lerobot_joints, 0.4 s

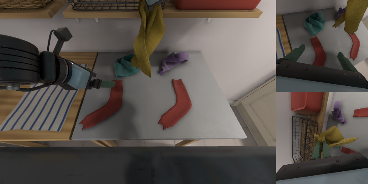R joints 146 15 -84 102 72 -100 -29, 531 -28 377, 74 -11 -67, -65 -40 -65, 7. L joints 137 57 -102 141 -114 60 -119, 444 138 186, 54 -37 -76, -54 -84 3, 110. Torso joints 396. Base. Head 0 56. Camera 189 0 468, 56 0 -83, 0 -100 0
{"right_j1.pos": 146.4, "right_j2.pos": 15.1, "right_j3.pos": -84.2, "right_j4.pos": 102.2, "right_j5.pos": 71.8, "right_j6.pos": -100.4, "right_j7.pos": -28.6, "right_grip.pos": 7, "left_j1.pos": 137.0, "left_j2.pos": 56.8, "left_j3.pos": -102.3, "left_j4.pos": 140.9, "left_j5.pos": -114.3, "left_j6.pos": 59.6, "left_j7.pos": -118.6, "left_grip.pos": 100, "t1.pos": 395.9, "forward.pos": 0.0, "left.pos": 0.0, "turn_left.pos": 0.0, "pan.pos": -0.1, "tilt.pos": 55.9}

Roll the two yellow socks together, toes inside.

{"right_j1.pos": 147.2, "right_j2.pos": 10.8, "right_j3.pos": -85.7, "right_j4.pos": 97.7, "right_j5.pos": 71.9, "right_j6.pos": -105.0, "right_j7.pos": -22.9, "right_grip.pos": 7, "left_j1.pos": 134.2, "left_j2.pos": 54.2, "left_j3.pos": -102.2, "left_j4.pos": 141.8, "left_j5.pos": -126.1, "left_j6.pos": 51.9, "left_j7.pos": -116.7, "left_grip.pos": 100, "t1.pos": 394.5, "forward.pos": -0.2, "left.pos": -0.3, "turn_left.pos": 0.0, "pan.pos": -0.2, "tilt.pos": 55.7}
